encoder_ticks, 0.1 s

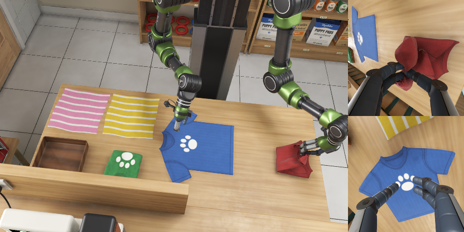R joints -26 -26 132 -28 -78 -135, 336 -151 132, -1 0 -100, -94 34 0, 29, tips 0 -24 146, 12 22 147, -12 22 147. L joints 35 7 100 -6 -103 -131, 424 402 124, -4 -54 -84, 6 84 -54, 0, tips 0 5 141, 12 -9 145, -12 -8 144. Torso joints 688. Base. Camera 1111 -173 1356, -56 -1 -83, -7 100 4
1748,1758,3549,1726,1159,514,29,0,-24,146,12,22,147,-12,22,147,2444,2133,3189,1982,876,562,0,0,5,141,12,-9,145,-12,-8,144,688,0,0,2048

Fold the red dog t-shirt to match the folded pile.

1747,1757,3549,1726,1159,514,29,0,-24,146,12,22,147,-12,22,146,2476,2158,3124,2006,901,538,0,0,-13,130,12,9,136,-12,9,136,688,0,0,2048
